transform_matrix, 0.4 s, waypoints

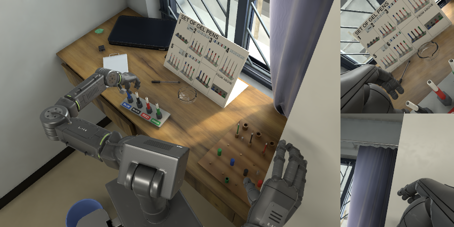R 234 -120 1640, 53 74 -42, 65 -3 76, 81, tips 13 -10 103, 18 89 104, 3 90 105, -11 90 102, -24 88 86. L 238 658 1040, 4 0 -100, -94 -35 -4, 24, tips 12 -21 105, 20 -57 105, 5 -57 105, -8 -34 55, -18 -33 50. Base. Camera 5 -276 2165, 22 53 -82, 87 -49 -8
right matrix: -0.551 0.645 0.529 0.234 0.676 -0.027 0.736 -0.120 0.489 0.763 -0.422 1.640; gripper: 0.081; thumb: 0.013 -0.010 0.103; index: 0.018 0.089 0.104; middle: 0.003 0.090 0.105; ring: -0.011 0.090 0.102; little: -0.024 0.088 0.086
left matrix: 0.350 -0.936 0.042 0.238 -0.937 -0.350 0.001 0.658 0.013 -0.040 -0.999 1.040; gripper: 0.024; thumb: 0.012 -0.021 0.105; index: 0.020 -0.057 0.105; middle: 0.005 -0.057 0.105; ring: -0.008 -0.034 0.055; little: -0.018 -0.033 0.050
base: 0.000 0.000 0.000

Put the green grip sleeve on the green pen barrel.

right matrix: -0.550 0.646 0.529 0.234 0.675 -0.027 0.737 -0.121 0.491 0.762 -0.422 1.640
left matrix: 0.067 -0.997 0.026 0.281 -0.998 -0.068 -0.009 0.500 0.011 -0.025 -1.000 1.029
